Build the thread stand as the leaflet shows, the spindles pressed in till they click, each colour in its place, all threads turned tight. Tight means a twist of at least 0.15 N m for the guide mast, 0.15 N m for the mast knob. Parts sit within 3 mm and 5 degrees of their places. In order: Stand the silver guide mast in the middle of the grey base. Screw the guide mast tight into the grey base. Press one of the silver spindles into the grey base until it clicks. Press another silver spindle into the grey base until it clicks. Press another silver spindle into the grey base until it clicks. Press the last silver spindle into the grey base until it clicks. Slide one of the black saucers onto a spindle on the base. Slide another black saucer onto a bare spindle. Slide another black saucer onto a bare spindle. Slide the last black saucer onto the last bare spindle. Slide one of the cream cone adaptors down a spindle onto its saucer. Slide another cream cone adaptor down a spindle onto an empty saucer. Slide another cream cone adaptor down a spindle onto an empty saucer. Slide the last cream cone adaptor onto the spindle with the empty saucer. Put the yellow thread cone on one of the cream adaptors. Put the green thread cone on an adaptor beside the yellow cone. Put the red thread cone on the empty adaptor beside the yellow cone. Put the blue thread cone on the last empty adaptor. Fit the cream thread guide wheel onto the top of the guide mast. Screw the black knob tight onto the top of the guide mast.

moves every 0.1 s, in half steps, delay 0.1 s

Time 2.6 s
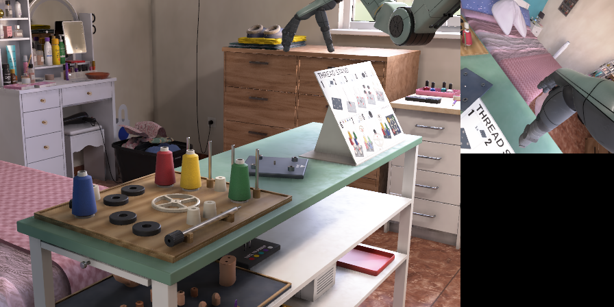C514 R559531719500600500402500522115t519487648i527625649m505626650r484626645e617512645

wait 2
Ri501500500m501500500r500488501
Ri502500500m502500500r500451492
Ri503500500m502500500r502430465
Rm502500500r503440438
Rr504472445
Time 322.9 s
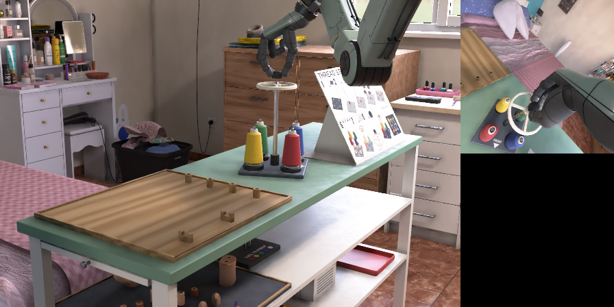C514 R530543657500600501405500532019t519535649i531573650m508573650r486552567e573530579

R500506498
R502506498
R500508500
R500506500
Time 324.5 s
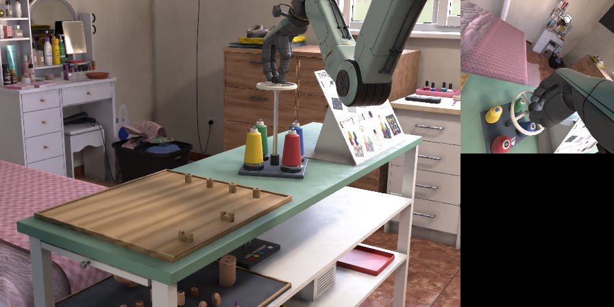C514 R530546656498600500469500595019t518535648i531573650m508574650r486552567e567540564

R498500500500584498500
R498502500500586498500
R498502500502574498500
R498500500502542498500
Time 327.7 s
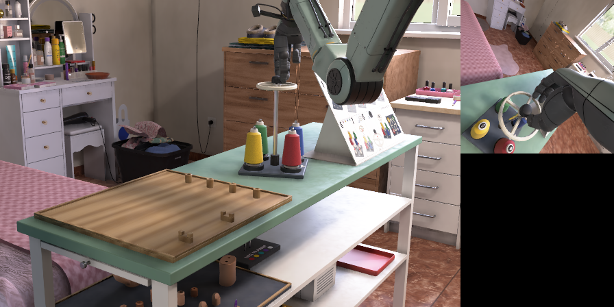C514 R532547661500600500502500600044t514523648i531586650m508586650r487548580e563538565

R448500499502488500500t508505501
R461500457500488500500t508509500
R489502430500488502500t503505500
R532500464500488502500t499501500
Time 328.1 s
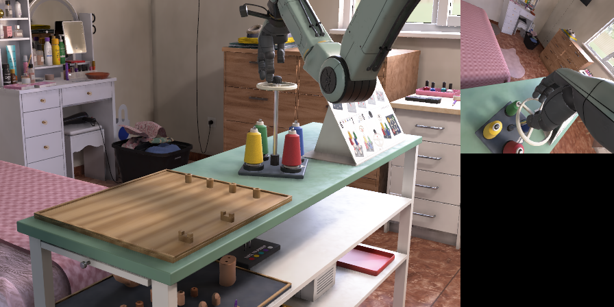C514 R523547655500600500493500600041t521526649i531587650m508587650r487548580e562540560

R560498501500486500500t498499500
R574500509500488500500
R562502513498488500500m499494499
R521502548498488500500m500498500
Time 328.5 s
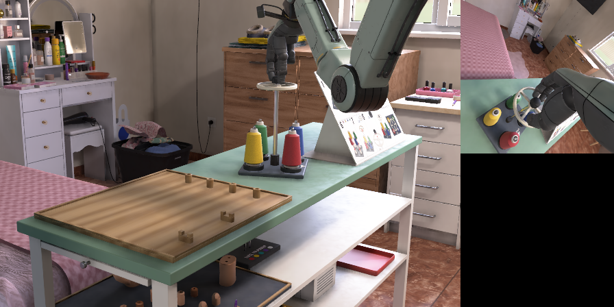C514 R535546653500600501482499598044t520526649i532591650m508587650r487548580e569542560

R477498564500488500500i499495500
R458500529500488500500i500499500m500501500
R454500491502488500500
R448500485502488500500
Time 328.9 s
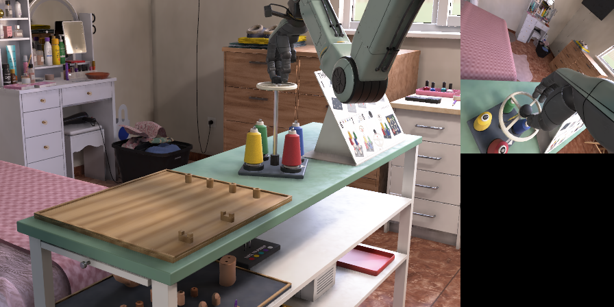C514 R530546661500600500472500596045t513522649i531586650m508587650r487548580e566538566

R448500481500488500500t508504500
R473502448500488500500t509508500
R509504432500488500500t503505500
R542500473500488502500t500501500
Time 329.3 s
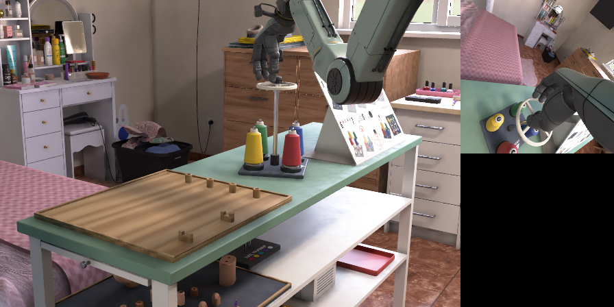C514 R524547653501600500463500593042t521526649i531587650m508587650r487548580e566541561

R558498519500488502500t498499500
R568500529498488500500
R554502529498488500500m500495499
R505502552500488500500m500498499
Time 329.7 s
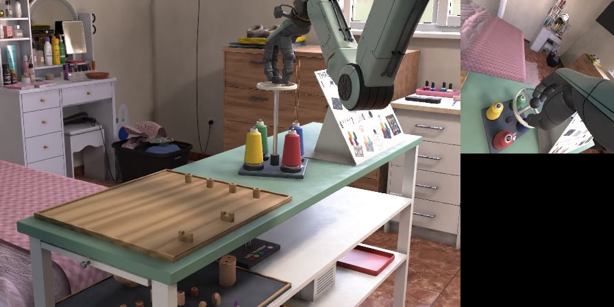C514 R535546655500600501454499589044t520526649i532591651m508587650r487548580e572540564

R461500557500488500500i499496500
R450498515500488498500i500499500m500501500
R458500477502488498500
R454500471502488502500
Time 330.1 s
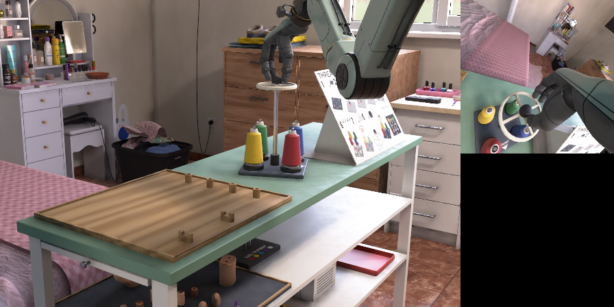C514 R529547662501600500446500584044t514523649i531586650m508586650r487548580e569537569

R456498467500488502500t508505500
R491500442500488500500t509509500
R529502438500486500500t504505499
R546500487500488502500t500501500
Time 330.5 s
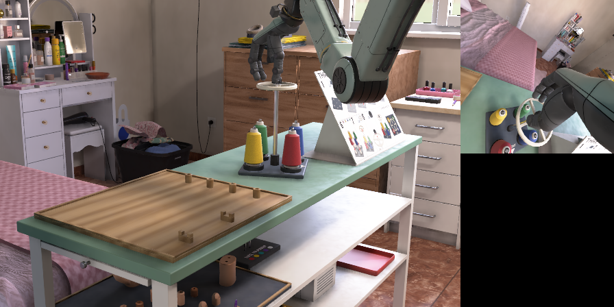C514 R525547651501600501438500578041t521526649i531586650m508587650r487548580e570541563

R548498535498488502500t498499500
R557502547498488500500m500498500
R545504545498488498500
R489500550500488498500
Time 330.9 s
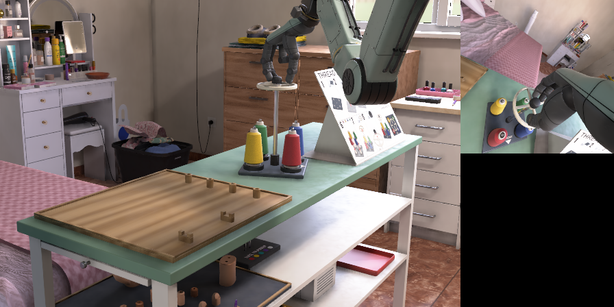C514 R536547658500600500429500570043t520526649i532589650m508587650r487548580e574537570

R445498541500488500500i499497499
R448498499500488500500
R465500462502488500500
R463500456502488500500i500501500
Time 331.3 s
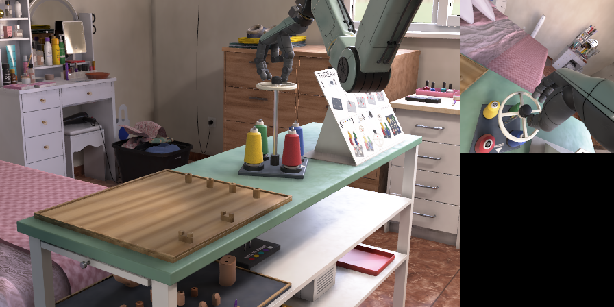C514 R528547661500600500423500564044t514523649i531586650m508586650r487548580e571534573

R458500467500488502500t508504500
R468500484t508508500
R486502498t504507499
Rt500502500
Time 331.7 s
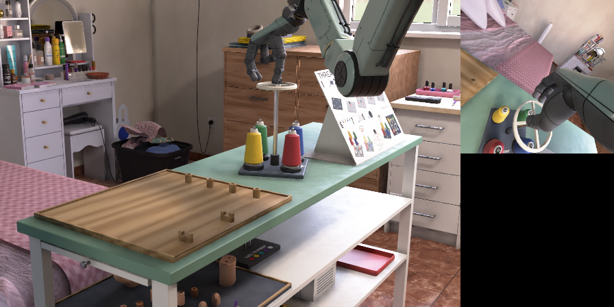C514 R521547655500600500419500559041t521526649i531587650m508586650r487548580e569535571

Rt498499500
hold
hold
hold
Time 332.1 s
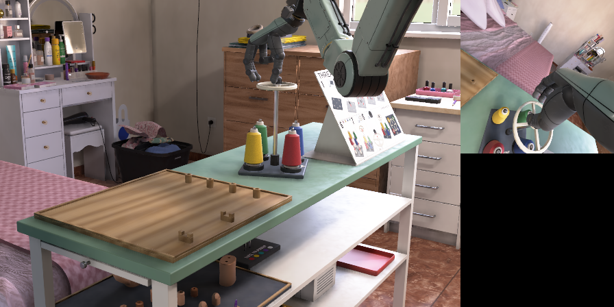C514 R522546655499600500419499559041t520526649i531587650m508586650r487548580e569535571

R500500500
hold
hold
hold
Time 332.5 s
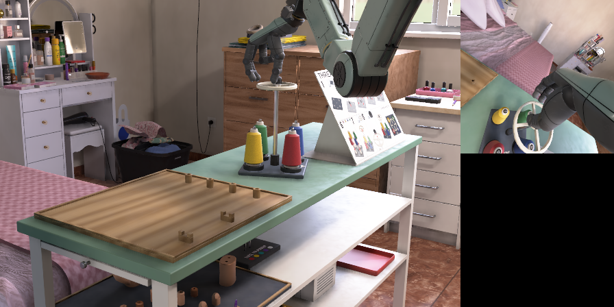C514 R522547655500600500419499559041t520526649i531587650m508586650r487548580e569535571

R530500468
R559500445
R554500483
R534498536
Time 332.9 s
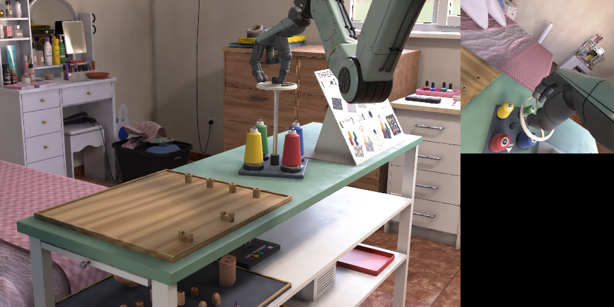C514 R530546649499600501419499559042t520526649i531587650m509589651r487548580e573539567

R541502557m499498499
R545504553m499495498
R497502548
R444498537i499496500
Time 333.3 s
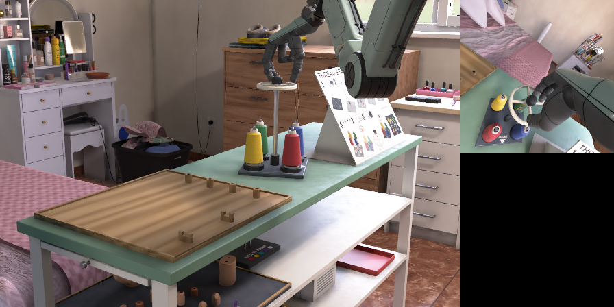C514 R536547660499600500419500559042t520526649i531588650m508586649r487548580e574534575

R442498501i500499500m500501500
R466500466m500501501
R469502458
R463502460t507503500
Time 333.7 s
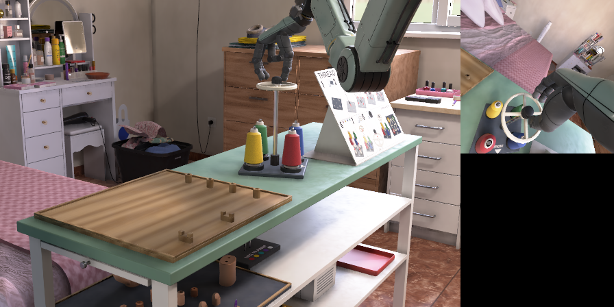C514 R527546659500600500419500559046t513522649i531586650m508587650r487548580e570534573

R497502448500500500500t508506500
R539504441t504506500
R548502487t500501500
R539498539
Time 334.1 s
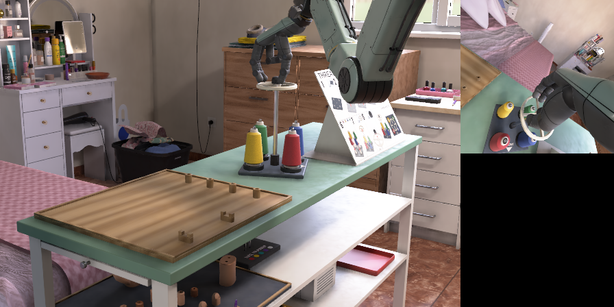C514 R529547648500600501419500559041t521527649i531586650m508587650r487548580e573539567

R543500557t498499500
R543504551m499496499
R495502546
R444500537i499496500
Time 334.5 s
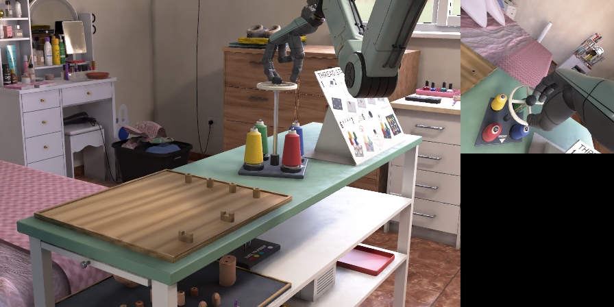C514 R536547660500600500419500559042t519526649i531588650m508587650r487548580e574534575

R444498501
R466498464
R467500456t502500500
R463500460t507502500
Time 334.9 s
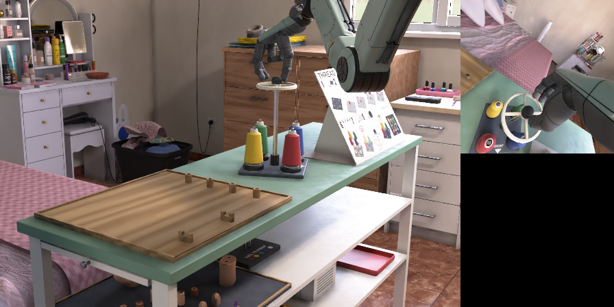C514 R527546659500600500419500559045t513522649i531586650m508587650r487548580e570535573

R497502448t508506500
R541504445t504505500
R550502489t500501500
R539498537
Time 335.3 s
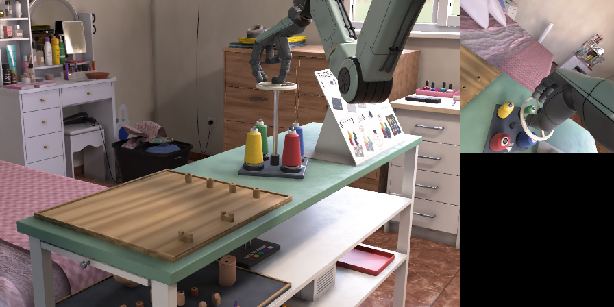C514 R529547649500600501419500559041t521526649i531586650m508587650r487548580e573539567

R543500555t498499500
R543504551
R495502548
R445500539
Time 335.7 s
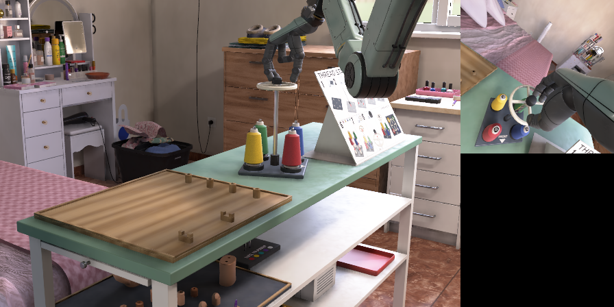C514 R536547660500600500419500559042t520526649i531588650m508587650r487548580e574534575

R446498501
R468500464
R469500456
R463500460t507503500
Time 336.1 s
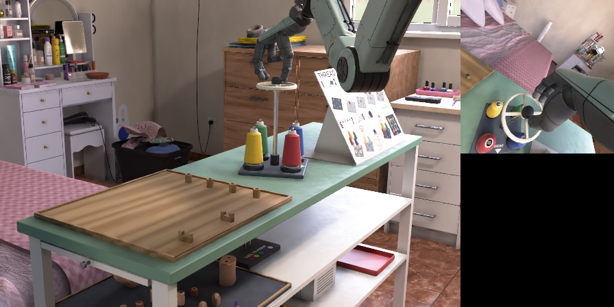C514 R527546659500600500419500559046t514522649i531586650m508587650r487548580e570535573

R497502450t507506500
R541504445
R550502487t500501500
R539498537
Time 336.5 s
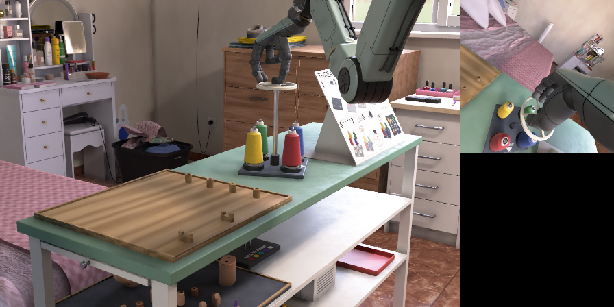C514 R529547649500600501419500559041t521526649i531586650m508587650r487548580e573539567

R543498557
R545504551
R497502546t499499500
R446500537
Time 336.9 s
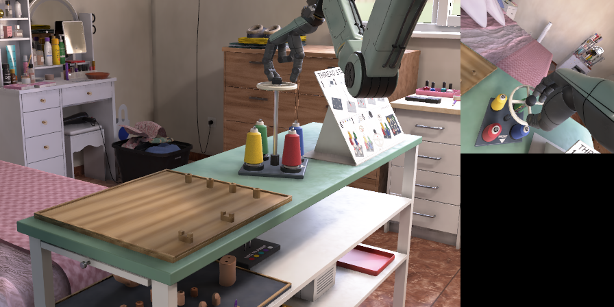C514 R535547661500600500419500559041t520526649i531587650m508587650r487548580e574534574

R446498501
R468500466
R469500458
R465500460t505503500
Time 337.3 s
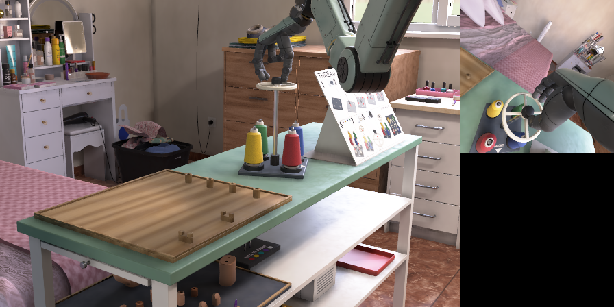C514 R526546657500600500419500559046t515521649i531586650m508587650r487548580e570535573

R497502450t506506500
R539502445
R546502489t500501500
R537500540t499499500
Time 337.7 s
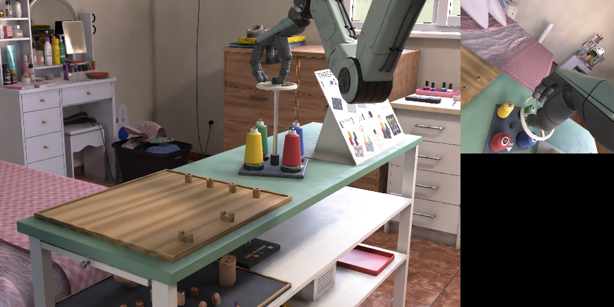C514 R529547649500600501419500559041t521527649i531586650m508586650r487548580e573539567

R543500557
R545502551
R497500544
R446500535
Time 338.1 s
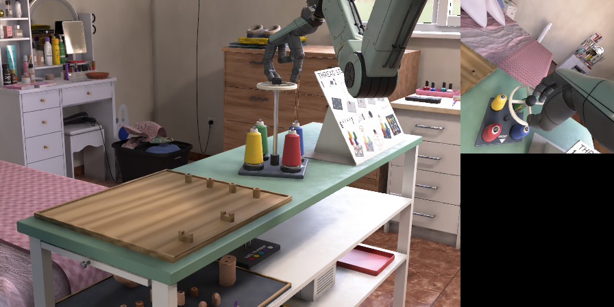C514 R536547660500600500419500559042t520526649i531588650m508587650r487548580e574534574

R446498501
R468498466
R469500458
R462500467t505503500
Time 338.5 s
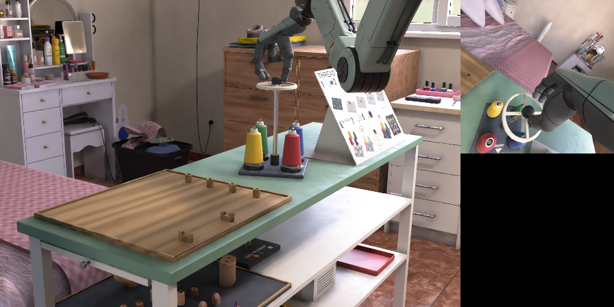C514 R527546658500600500419500559045t515522649i531586650m508587650r487548580e570535573

R468502480t506506500
hold
Rt500501500
hold
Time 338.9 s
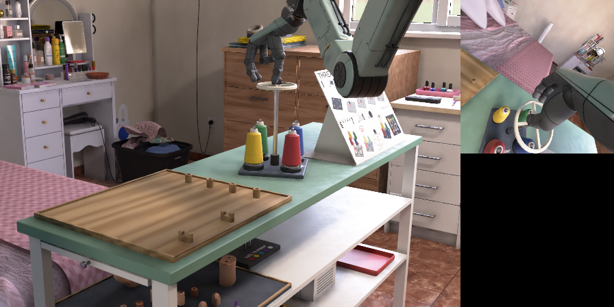C514 R522547655500600500419500559041t521527649i531586650m508587650r487548580e569535571

hold
Rt499499500
R514500482
R543500453
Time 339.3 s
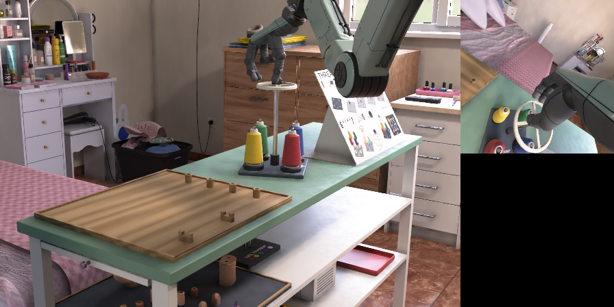C514 R522546654500600500419500559041t520526649i531586650m508587650r487548580e569536570

R554500465
R540500517
R535500552
R547504555
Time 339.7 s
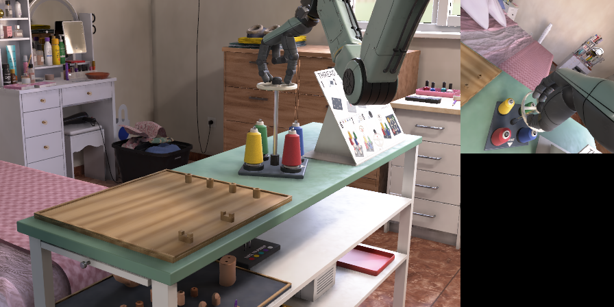C514 R531546652499600501419499559043t519526649i531586650m509590650r487548580e574537570

R523504548
R469502542
R442496519
R456498479
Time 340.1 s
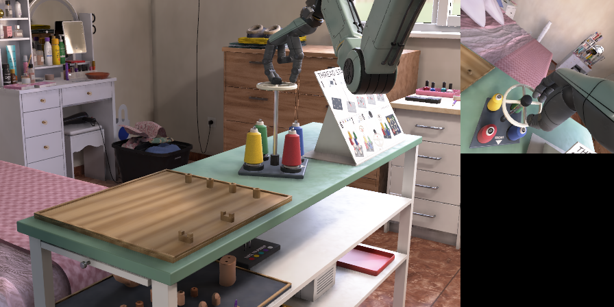C514 R531547662500600500419500559042t519526649i531586650m508587650r487548580e572532576

R469500460
R463500462
R479502458t506505500
R521504442t505506500
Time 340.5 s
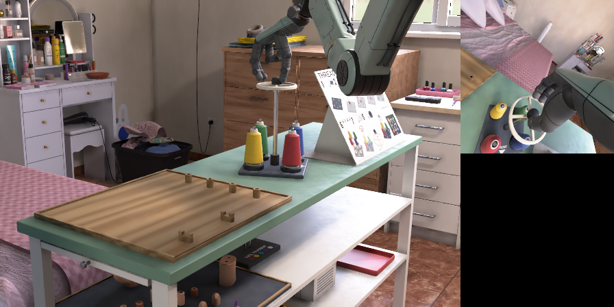C514 R524546655500600500419500559044t518523649i531586650m508587650r487548580e570536570

R546502463t501502500
R540498519
R537498552t499499500
R549502555
